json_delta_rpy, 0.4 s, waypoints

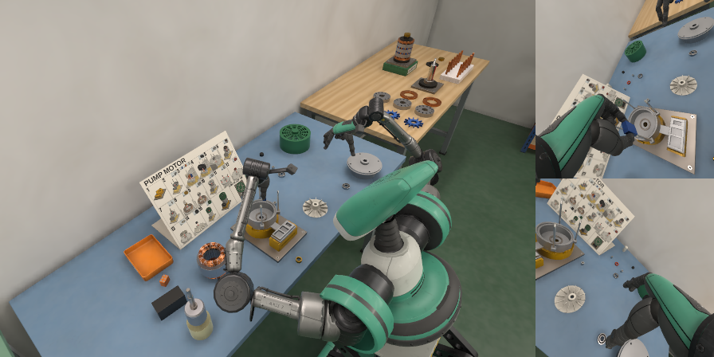R 468 -331 263, 0 -1 -100, 98 17 0, 95, tips 15 -9 124, 24 101 126, 6 102 126, -10 40 66, -21 39 60. L 541 35 260, -1 0 -100, -69 72 0, 8, tips 15 -31 124, 15 -63 126, 6 -45 63, -10 -43 56, -22 -42 51. Base. Camera -24 635 1056, 50 -55 -66, -76 -65 -3

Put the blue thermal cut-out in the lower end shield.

{"right": {"position": {"x": -0.4, "y": -0.2, "z": -0.1}, "grip": 0.98, "thumb": {"thumb_x": -0.1, "thumb_y": 0.3, "thumb_z": 0.4}, "index": {"index_x": 0.1, "index_y": 1.0, "index_z": 0.0}, "ring": {"ring_x": 0.0, "ring_y": -0.1, "ring_z": -0.1}, "little": {"little_x": 0.2, "little_y": 0.0, "little_z": 0.1}}, "left": {"position": {"x": -31.7, "y": -41.0, "z": 0.2}, "rotation": {"roll": -0.1, "pitch": 0.1, "yaw": 26.5}, "grip": 0.00, "thumb": {"thumb_x": 1.0, "thumb_y": -14.0, "thumb_z": -4.2}, "index": {"index_x": 2.0, "index_y": 13.2, "index_z": -4.4}, "middle": {"middle_x": -0.1, "middle_y": 0.8, "middle_z": 0.5}, "ring": {"ring_x": -0.1, "ring_y": -0.2, "ring_z": -0.1}, "little": {"little_x": 0.4, "little_y": 0.0, "little_z": -0.1}}, "base": {"forward": 0.0, "left": -0.1, "turn_left": 0.0}}
